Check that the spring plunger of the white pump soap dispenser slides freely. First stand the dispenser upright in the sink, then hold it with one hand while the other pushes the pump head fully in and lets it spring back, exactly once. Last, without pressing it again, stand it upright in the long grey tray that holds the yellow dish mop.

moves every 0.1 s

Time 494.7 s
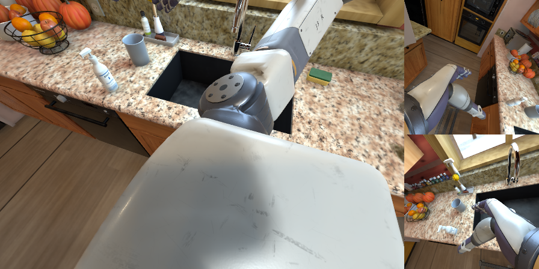C560 R464534359420556521541526588096t515488623i521606624m504606625r487607622l472604602e564528353 L392529253499558581598484513096t515512623i521394624m504394625r487393622l472396602e398542151 E429560

hold
B502500497
B506500490
B513500481
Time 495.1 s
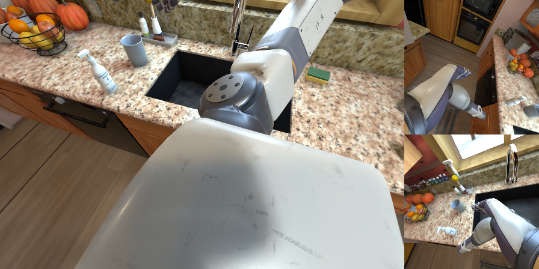C560 R464534359420556521541525588096t515488623i521606624m504606625r487607622l472604602e563528354 L392528253499558582598484513096t515512623i521394624m504394625r487393622l472396602e398542150 E429560

B520500471
B526501461
B532502453
B537503446
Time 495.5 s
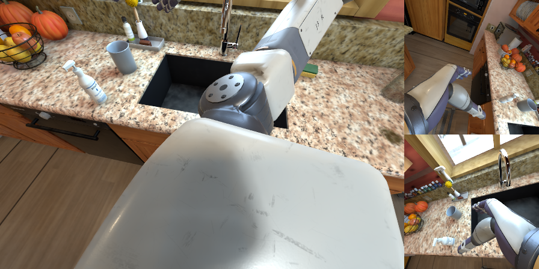C560 R464534359420556521541526588096t515488623i521606624m504606625r487607622l472604602e564528354 L392529253499558581598484513096t515512623i521394624m504394625r487393622l472396602e401542148 E429560

B543506438
B548508432
B551511427
B553515424
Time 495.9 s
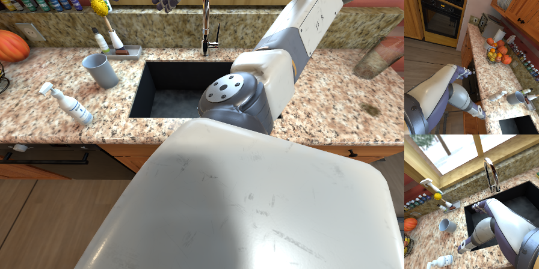C560 R464534359420556521541526588096t515488623i521606624m504606625r487607622l472604602e563528355 L392529253499558581598484513096t515512623i521394624m504394625r487393622l472396602e403542147 E429560

B555519421
B554522421
B552525421
B550528421
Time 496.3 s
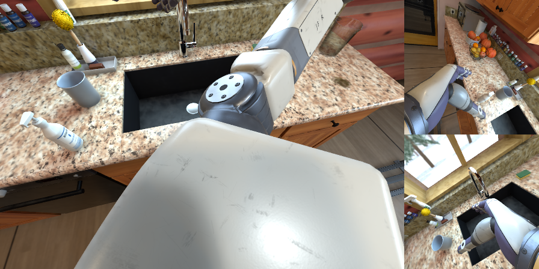C560 R464534359420556521541526588096t515488623i521606624m504606625r487607622l472604602e564528356 L392529253499558581598484513096t515512623i521394624m504394625r487393622l472396602e403542148 E429560

B547530423
B542531427
B537531432
B532529438
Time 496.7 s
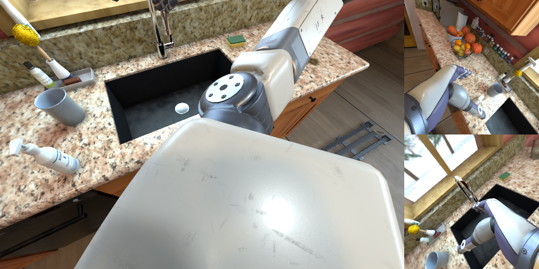C560 R464534359420556521541525588096t515488623i521606624m504606625r487607622l472604602e564529356 L392529253499558581598484513096t515512623i521394624m504394625r487393622l472396602e402542149 E429560

B527527445
B521524452
B516520461
B512515470
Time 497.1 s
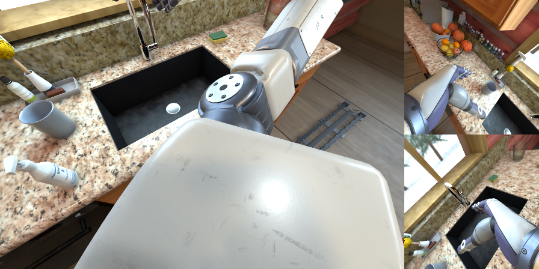C560 R464534359420556521541525588096t515488623i521606624m504606625r487607622l472604602e564528355 L392529253499558581598484513096t515512623i521394624m504394625r487393622l472396602e400542150 E429560

B508511480
B504506489
hold
hold
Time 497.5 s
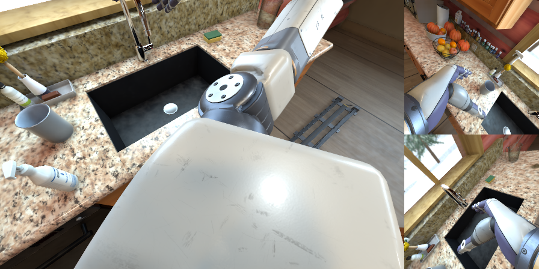C560 R464534359420556521541525588096t515488623i521606624m504606625r487607622l472604602e564528354 L392529253499558581598484513096t515512623i521394624m504394625r487393622l472396602e398542151 E429560

hold
hold
hold
hold
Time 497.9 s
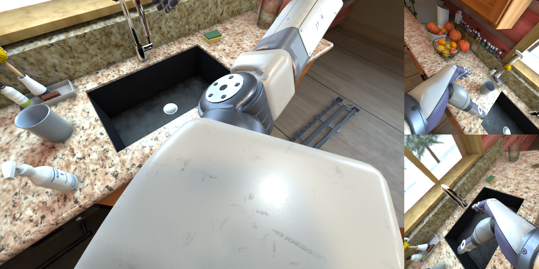C560 R464534359420556521541526588096t515488623i521606624m504606625r487607622l472604602e564528354 L392529253499558581598484513096t515512623i521394624m504394625r487393622l472396602e398542151 E429560

hold
hold
hold
E507498
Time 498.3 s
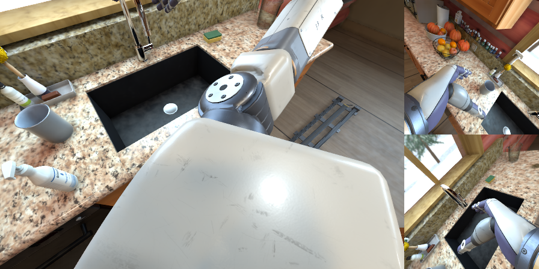C560 R464534359420556521541526587096t515488623i521606624m504606625r487607622l472604602e564528353 L392529253499558581598484513096t515512623i521394624m504394625r487393622l472396602e398542151 E429560

E529493
E561485
E594477
E621471
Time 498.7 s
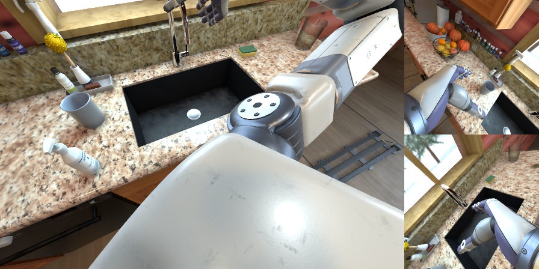C556 R499535363429556542563526573096t515488623i521606624m504606625r487607622l472604602e594530331 L401530281521558579598484486096t515512623i521394624m504394625r487393622l472396602e379544180 E445556

E637467
E640467
E627469
E602475
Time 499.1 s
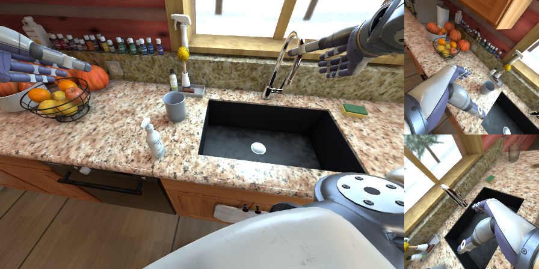C548 R572538340464556574593526526096t515488623i521606624m504606625r487607622l472604602e633532261 L444532325561558554574484434096t515512623i521394624m504394625r487393622l472396602e371546254 E478548

E568483
hold
hold
hold
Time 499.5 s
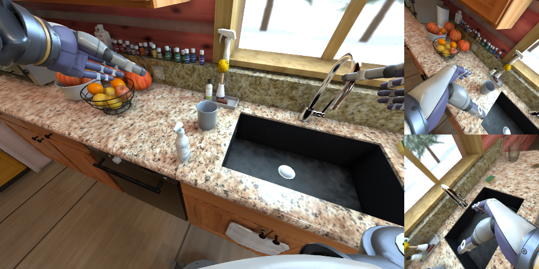C546 R589539325477556580596526510096t515488623i521606624m504606625r487607622l472604602e636533237 L462533333569558543561484423096t515512623i521394624m504394625r487393622l472396602e377547275 E488546

hold
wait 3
R500501501
R498503505500498500500
R494507511499495499500
